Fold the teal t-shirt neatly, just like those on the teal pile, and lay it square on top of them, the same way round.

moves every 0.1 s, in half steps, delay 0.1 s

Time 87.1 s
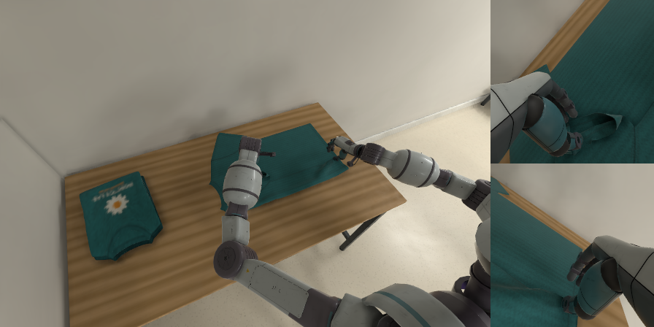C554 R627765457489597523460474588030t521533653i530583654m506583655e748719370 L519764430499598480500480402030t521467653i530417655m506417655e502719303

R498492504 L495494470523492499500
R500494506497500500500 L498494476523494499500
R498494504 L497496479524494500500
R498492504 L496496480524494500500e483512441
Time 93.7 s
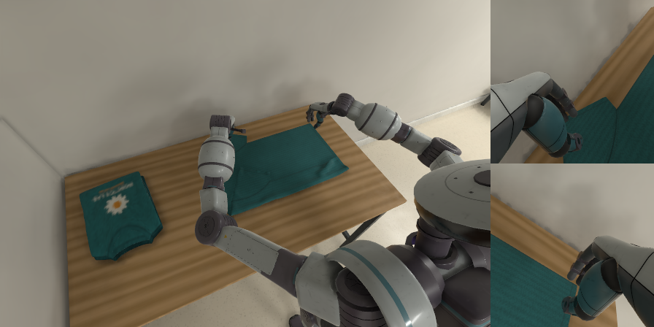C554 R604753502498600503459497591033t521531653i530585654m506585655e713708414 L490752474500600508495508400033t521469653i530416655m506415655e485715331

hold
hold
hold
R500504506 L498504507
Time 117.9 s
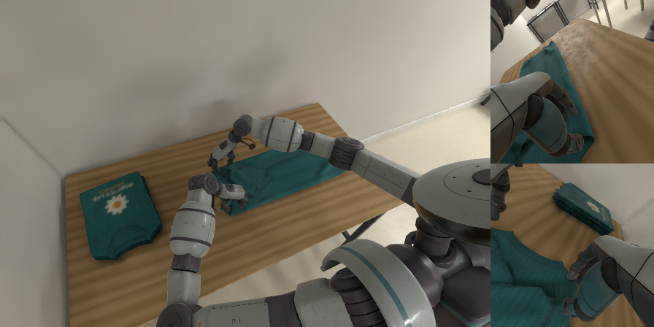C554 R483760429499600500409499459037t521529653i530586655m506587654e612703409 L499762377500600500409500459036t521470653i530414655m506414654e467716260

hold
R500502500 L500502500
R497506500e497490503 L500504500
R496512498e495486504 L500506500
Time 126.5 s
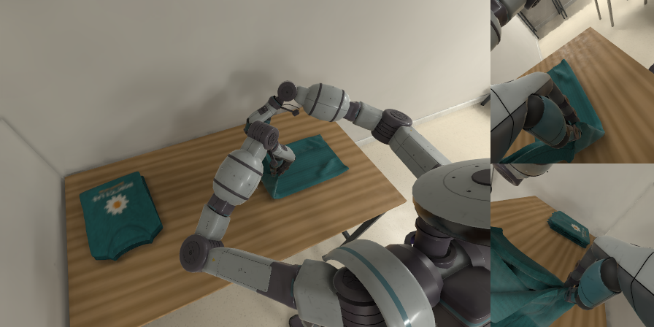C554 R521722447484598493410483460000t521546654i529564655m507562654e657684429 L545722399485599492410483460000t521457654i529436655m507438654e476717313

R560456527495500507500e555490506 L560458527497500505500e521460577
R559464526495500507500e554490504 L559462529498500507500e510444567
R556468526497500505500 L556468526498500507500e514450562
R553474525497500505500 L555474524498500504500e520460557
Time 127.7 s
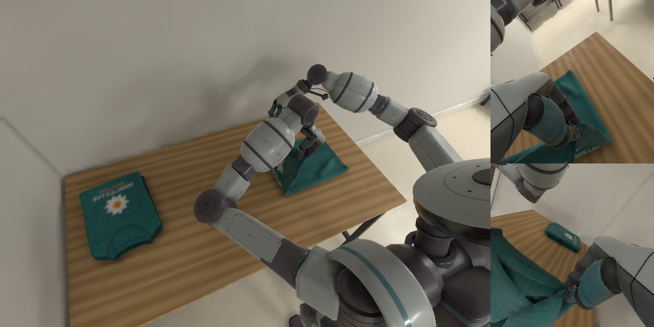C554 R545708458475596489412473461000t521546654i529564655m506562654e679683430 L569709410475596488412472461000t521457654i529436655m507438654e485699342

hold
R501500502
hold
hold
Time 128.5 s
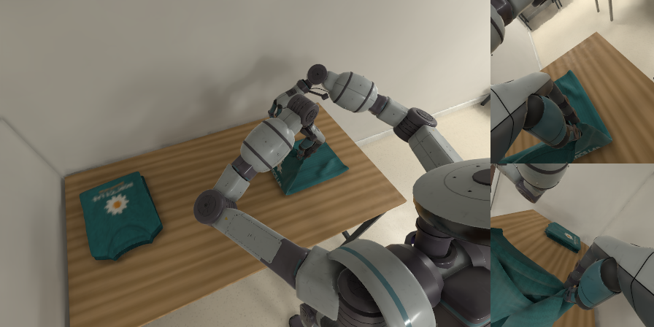C554 R545708458475596489412473461000t521546654i529564655m506562654e679683430 L570709410475596488412473461000t521457654i529436655m507438654e485699342

hold
hold
hold
Ri499474488
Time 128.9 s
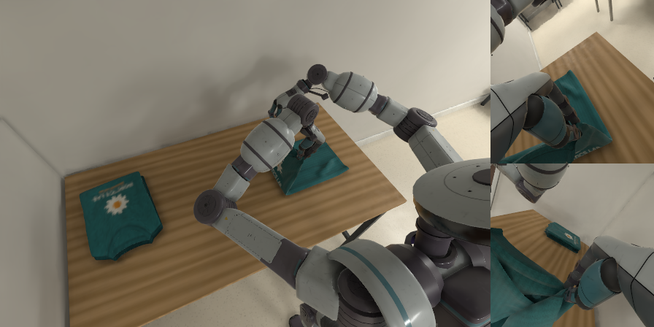C554 R545708458475596489412473461000t521546654i529564655m506562654e679683430 L570709410475596488412473461000t521457654i529436655m507438654e485699342

hold
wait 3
R518500506500500503500 L517498504500500503500
R536500511498500504500 L536500509500500506500
R550508518498500507500 L551508517498500507500
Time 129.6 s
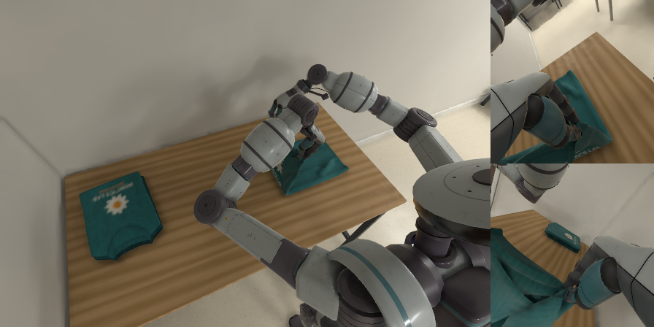C554 R546708458475596489412472461000t521546654i530564655m506562654e680683430 L570709410475596488412472461000t521457654i529436655m507438654e486699343

R552518521498500507500 L555518524498500507500
R556532526497500505500 L556530526498500507500
R555538527497498505500e541524489 L556538526498500507500
R557544527497500505500e542526488 L556544526497500505500
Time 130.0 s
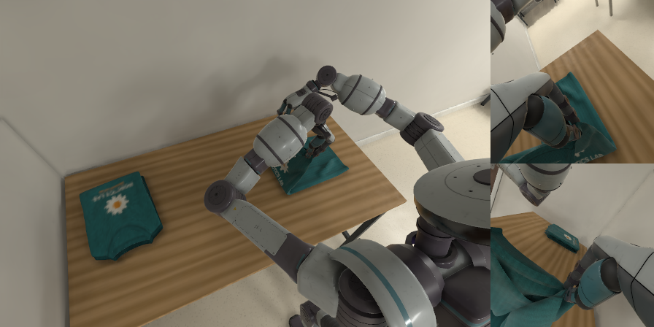C554 R557711462471595487414468461000t521546654i530564655m506562654e689688428 L581712414470594487414467461000t521457654i529436655m507438654e494699352

R560546527495500507500e541528486 L559548526497502505500
R562552529495500507500e538530483 L560552527500500506500
R562556529498500507500 L563556528500500506500
R560558527498500507500 L560556527498500507500
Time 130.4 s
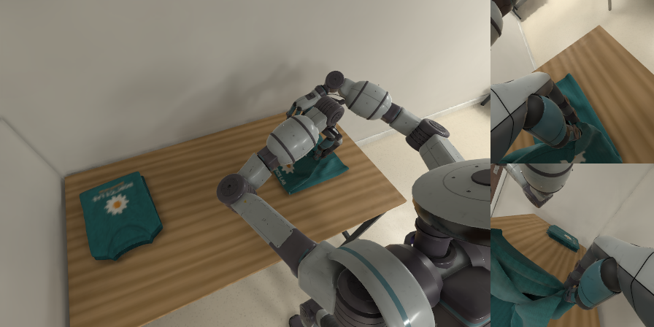C554 R569721468466593485415463462000t521546654i530564655m506562654e697694425 L593722419466593484415462462000t521457654i529436655m507438654e504702359

R556554526497500505500 L556554526498500507500e543496532
R536536517 L537536516e523488520
R514512507 Le504490507
L499500498
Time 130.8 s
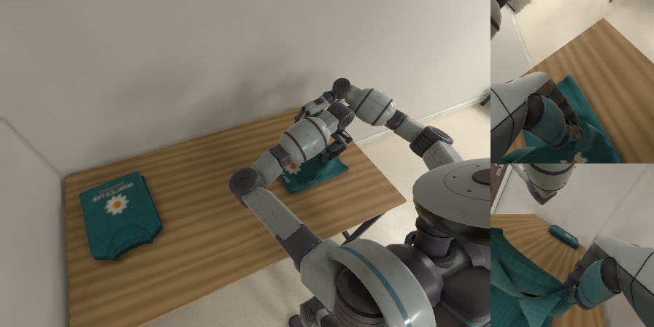C554 R580731473462591483417459463000t521546654i530564655m506562654e703699421 L604732424461591482417458463000t521457654i529436655m507438654e513702365

hold
R499498498500500500500
L501500502
L503500503
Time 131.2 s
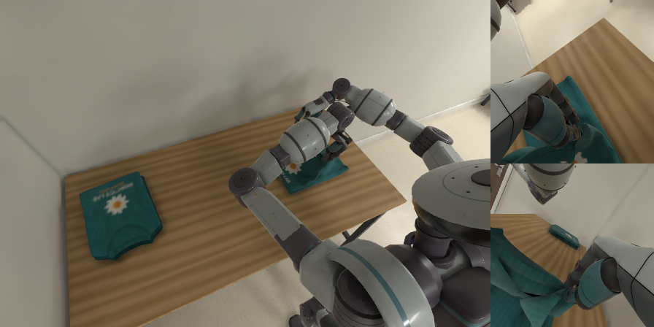C554 R579731472463591483417459463000t521546654i530564655m506562654e703700421 L603732424462591483417459463000t521457654i529436655m507438654e512701365

hold
hold
L500500500
hold
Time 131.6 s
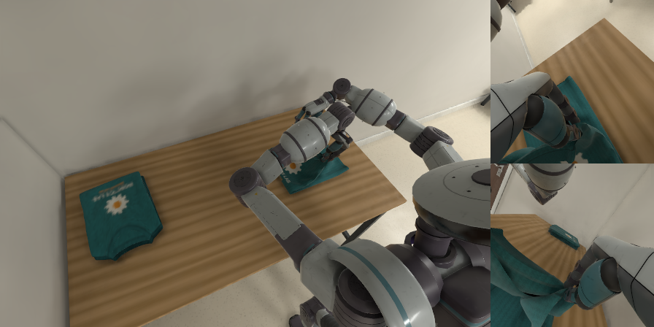C554 R580731472462591483417459463000t521546654i530564655m506562654e703700421 L604732424462591483417459463000t521457654i529436655m507438654e512701365

hold
hold
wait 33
R475478490502500499500 L477476488500500497500
R451454479503500495500e476472515 L451452476502500493500
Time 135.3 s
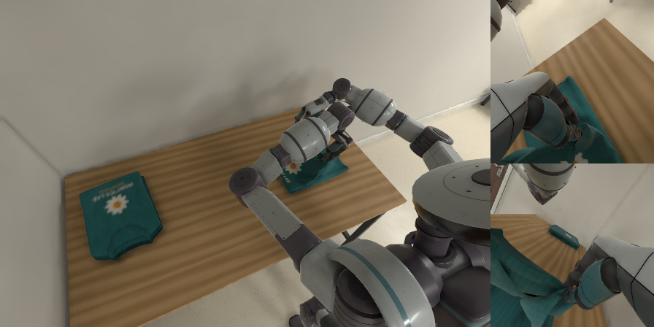C554 R579731472462591483417459463000t521546654i530564655m506562654e703700421 L604732424462591483417459463000t521457654i529436655m507438654e512701365

R434438469503500492500e467462520 L434438469503500492500
R434440469503500492500e466464519 L433444468502500493500
R438446471503500495500e462470517 L438448471502500493500
R442448476503500495500e460468515 L442450476502500493500
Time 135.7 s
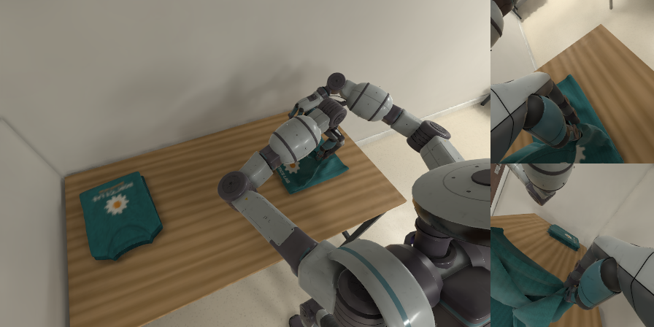C554 R568721467467593485415463462000t521546654i530564655m506562654e697694425 L592722419467593485415464462000t521457654i529436655m507438654e502699359

R444454474503500495500e459470514 L442454476500500494500
R443460473503500495500e459472514 L443460473500500494500
R444466474503500495500 L444466474502500496500
R447474475503500495500 L448474476502500496500
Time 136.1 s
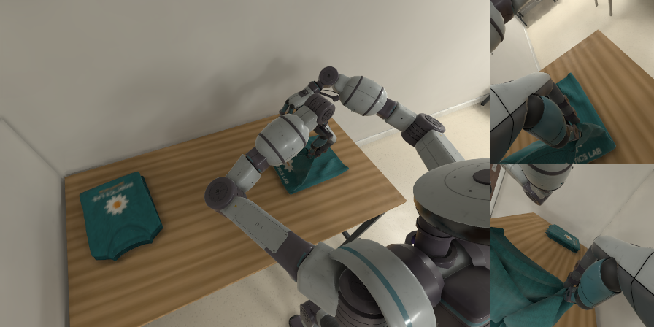C554 R557711462471595487414468461000t521546654i530564655m506562654e689687428 L581712414471595487413468462000t521457654i529436655m507438654e492696351

R452482478502500496500 L453482479502500496500
R458490481502500496500 L458490481500500494500
R459498483502500496500 L459498480
R458502481502500496500e467486505 L458502481502500496500
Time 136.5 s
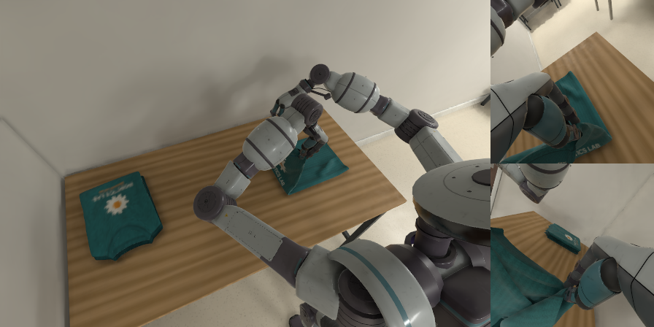C554 R547708458475596488413472460000t521546654i530564655m506562654e680684430 L571708410475596489412472461000t521457654i529436655m507438654e484696342

R455512478503502495500 L453510479502500496500
R451516476503500495500 L449518478500498494500
R447526475503500495500 L447526475500500494500
R442532476503500495500 L443532473503500495500
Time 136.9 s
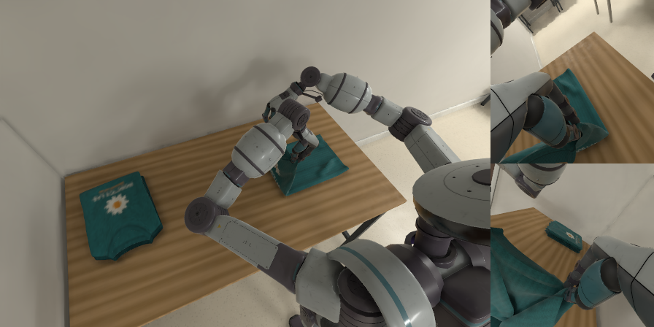C554 R538710453478597490412476460000t521546654i530564655m506562654e673682430 L562710406478597490411476461000t521457654i529436655m507438654e478698333

R440538473503500495500e451500498 L440538473503500495500
R440542473505500493500 L440544473502500493500
R438546471505500493500 L438548471502500493500
R438552471503500495500 L438550471503500492500
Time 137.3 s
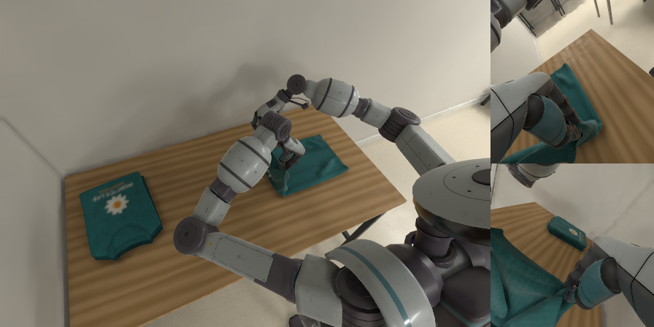C554 R526717448483598492411481459000t521546654i530564655m506562654e662683430 L550718400482598492410480460000t521456654i529436655m507438654e471703317

R438552474503502495500 L438552471502500493500
R440554473505500493500e441506490 L440554473503500495500
R440554473505500493500e441506487 L441554474503500495500e480502418
R445550476503500495500e444508484 L445552476503500495500
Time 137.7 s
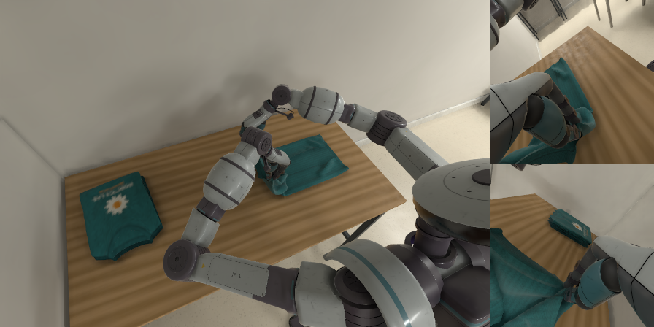C554 R513728443487599494410486459000t521546654i530564655m506562654e649685428 L537728395487599494410486460000t521456654i529436655m507438654e466706300

R464532483 L463532484502500496500
hold
hold
hold
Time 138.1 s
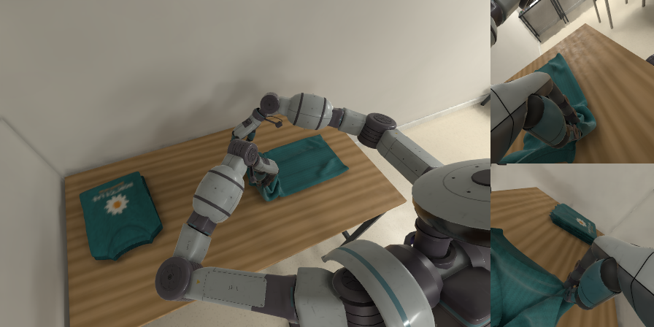C554 R505735439490599495410489459000t521546654i530564655m506562654e641687426 L529736391490599495409489460000t521456654i529436655m507438654e464706289

hold
hold
R496500498 L497500497
R496500498 L497500497
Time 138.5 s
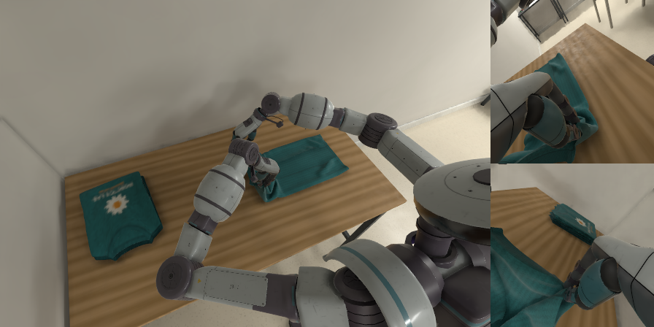C554 R506735439490599495410489459000t521546654i530564655m506562654e642687426 L530735391490599495409489460000t521456654i529436655m507438654e464706290

hold
L499500498
hold
hold
hold
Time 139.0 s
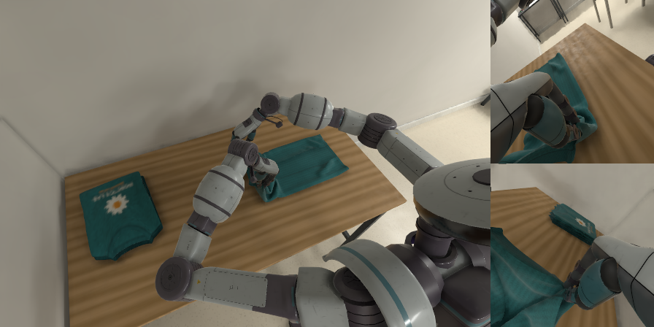C554 R505735439490599495410489459000t521546654i530564655m506562654e641687426 L529735391490599495409489460000t521456654i529436655m507438654e463706289

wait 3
R472522489503500495500 L474520488503500495500
R445542476507500489500 L447540475507500489500
R430554468508500485500 L430554468508498485500
R434552472508502485500 L436552471508498485500
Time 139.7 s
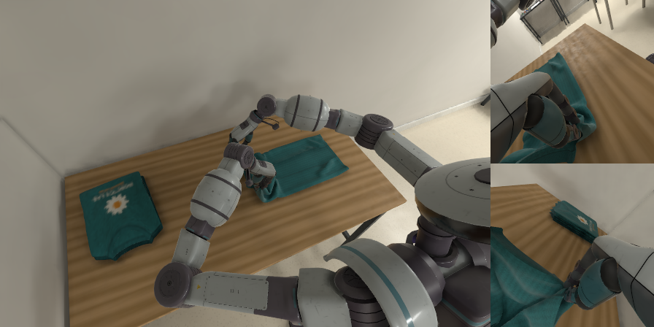C554 R501739437493600496409492459000t521546654i530564655m506562654e635687424 L525739389493600497409492460000t521456654i529436655m507438654e463706282

R448552476e434502472 L449550478
R459552483503500497500 L459550483
R466550487 L466550485500500500500
R466550485 L467550483
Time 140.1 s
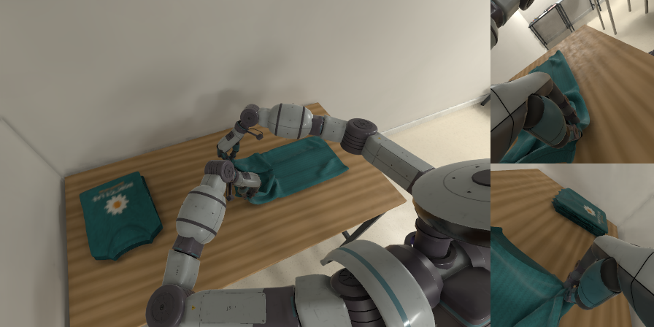C554 R489750432500600500409500459000t521546654i530564655m506562654e620688418 L514750384500600501409500459000t521456654i529436655m507438654e462705269

R467544483 L469544485
R473538487 L473540487500500500500
R478534490 L478534490
R482528494 L482530492
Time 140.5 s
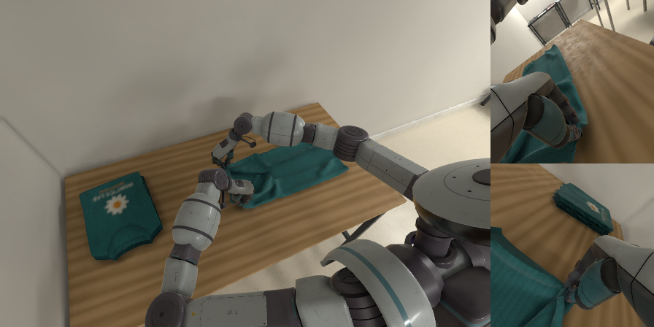C554 R483759429500600500409500459000t521546654i530564655m506562654e613693412 L507759381500600501409501459000t521456654i529436655m507438654e462706264

R484524493 L484524493
R485522495 L485522495
R488520495 L488518495
R492514497 L490514495
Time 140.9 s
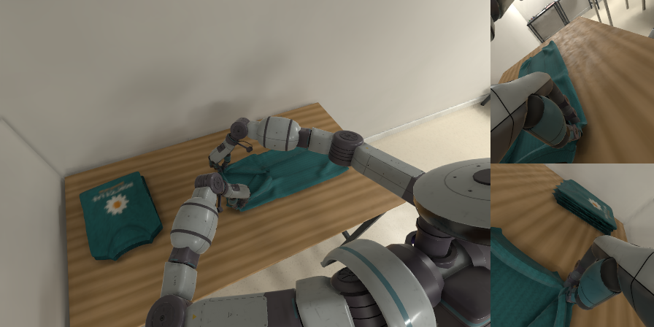C554 R480765428500600500409500459000t521546654i530564655m506562654e608696409 L504765380500600500409500459000t521456654i529436655m507438654e462706262

R496508498 L495508497
hold
hold
hold
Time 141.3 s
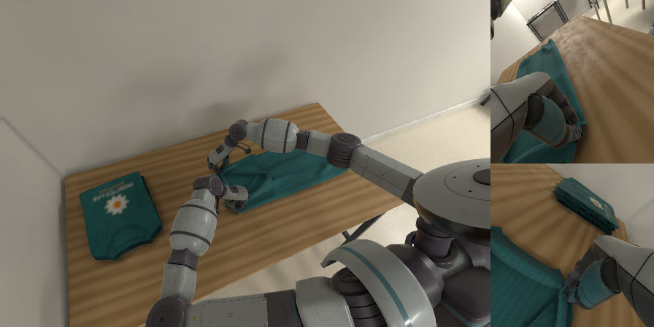C554 R478767428500600500409500459000t521546654i530564655m506562654e606696407 L503767379500600501409500459000t521456654i529436655m507438654e463707262

L500500500
hold
L501500502
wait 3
R500502500t504533486i499478490m501492495 L500502500t504466486i500519491m499508495
R501504502t502514494i500495497m500505499 L500504500t502485494i501502497m499495499
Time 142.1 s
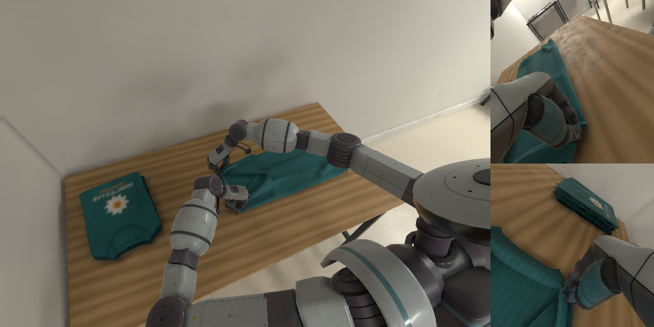C554 R478767427500600500409500459000t521546654i530564655m506562654e607696407 L503767379500600500409500459000t521456654i529436655m507438654e463707262

R501506502t501492499i500514501m500518501 Lt501506499i501484501m499482501
R500506500t501483500i501516499m500523501 L500504500t500515500i500480500m500478501
R497504497t501480500i500522499m500521500 L499504498t500519501i500479500m500479501
R496502498t500486500m500511499 L495502497t500513501i500489500m500490500
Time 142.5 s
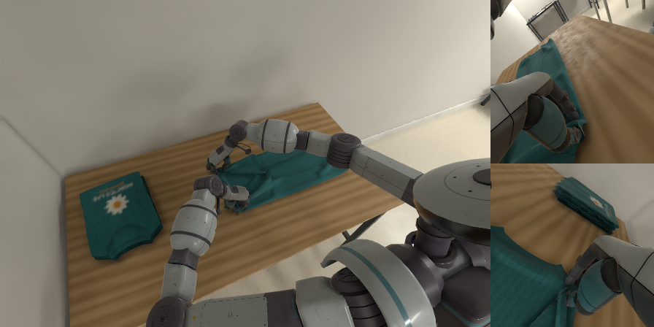C554 R479768428500600500409500459021t521537653i530576655m506581655e607697407 L503768379500600500409500459023t521463653i530420655m506419655e463707262

R495500497t500496500i500507500m500503500e496492501 L492500497t500504500i500496500
R495500497m500499500 L492500497i500501500m500501500
R494500500m500498500 L492500497
R493500498 L492498497
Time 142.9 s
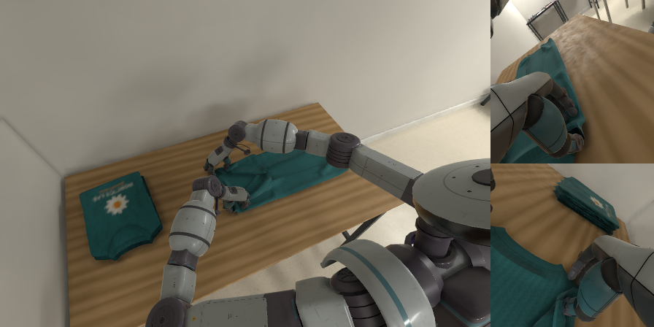C554 R477768427500600500409500459038t521529653i530587655m506587655e606696407 L501768378500600500409500459037t521471653i530413655m506413655e463707261

R493500498 L492500497
R495500497 L493500495
R495500497 L493500495e497490497
R495498497 L495498497
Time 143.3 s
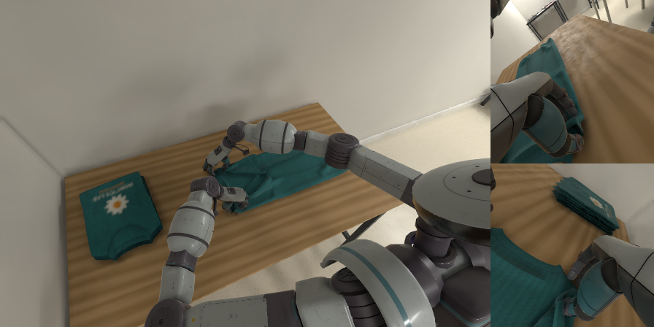C554 R476768427500600500409500459037t522529653i530586655m506586654e604696406 L500768378500600500409500459037t521471653i530413655m506414655e462706260

R496494498 L493494498
R496490498 L496490498
R497480500 L496480498
R499472498 L499474498
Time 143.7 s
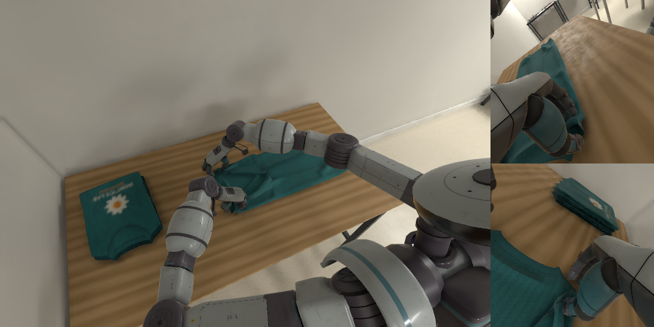C554 R475766426500600500409500459037t522529653i530586655m506586654e603695406 L499766377500600501409500459037t521471653i530414655m506414655e462704260

R500466500 L499466498
R502464499 L500464500
R501462502 L500462503
R501464502 L501464502
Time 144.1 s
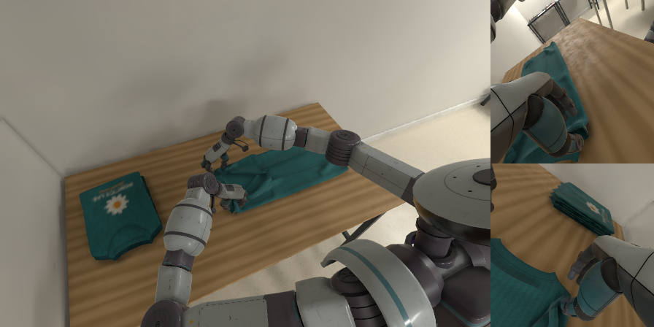C554 R475759426500600501409500459037t522529653i530586655m506586654e604692407 L498759377500600501409500459037t521471653i530414655m506414655e461702259

R501470502 L504468502
R503476500 L504476502
R503484500 L503486500
hold
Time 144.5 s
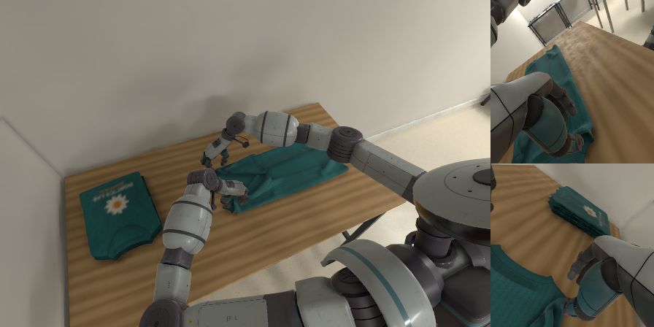C554 R476753426500600501409500459037t522529653i530586655m506586654e605690409 L499753377500600501409500459037t521471653i530414655m506414655e460701260

L500500500
hold
hold
R507498502500504500500
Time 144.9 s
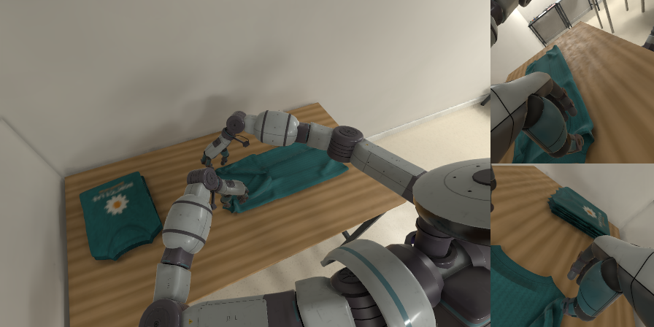C554 R476753426500600500409500459037t522529653i530586655m506586654e606689409 L499753377500600501409500459037t521471653i530414655m506414655e460700260

R517494504500508500500e525492520
R532490510500510500500e546490532
R543488513500514500500e559490539
R556490513500520500500e577494544
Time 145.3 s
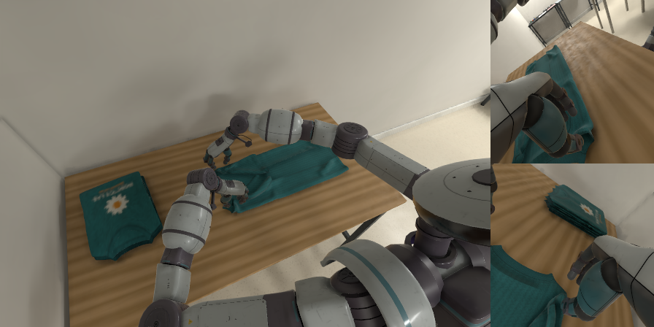C554 R480751427500600501407500464037t522529653i530586655m506586654e611688413 L499753377500600501409500459037t521471653i530414655m506414655e460700260

R566488512498522501500e589490545
R573490511498524501500e593486544
R574490513498524501500
R573496511499524498500
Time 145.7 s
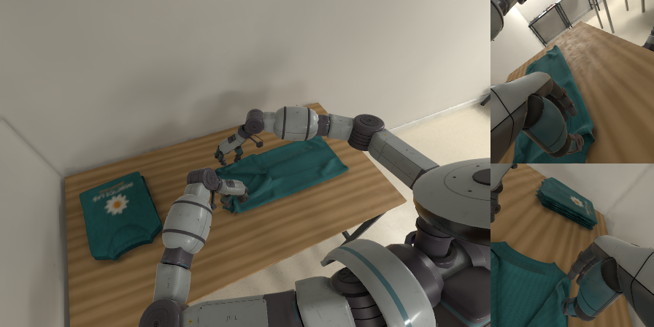C554 R493749430500600501402500480037t521529653i530586655m506586654e628686422 L499753377500600501409500459037t521471653i530414655m506414655e460700260

R570494511499524498500
R570496508499524498500e580482523
R573498509498524501500e579480522
R574496510498524501500e581484518
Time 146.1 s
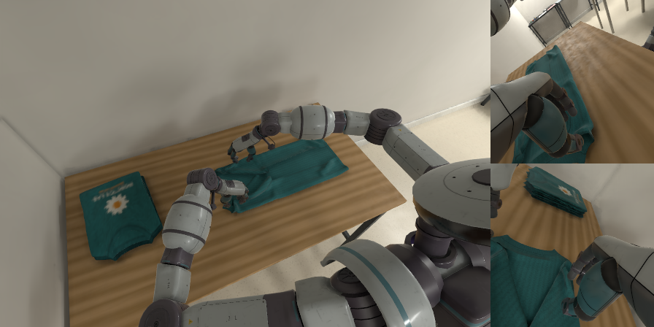C554 R508748432500600501400500497037t521529653i530586655m506586654e645683428 L499753377500600501409500459037t521471653i530414655m506414655e460700260

R574500510499524498500
R573500509499524498500
R572502507499524498500
R572506507499524498500
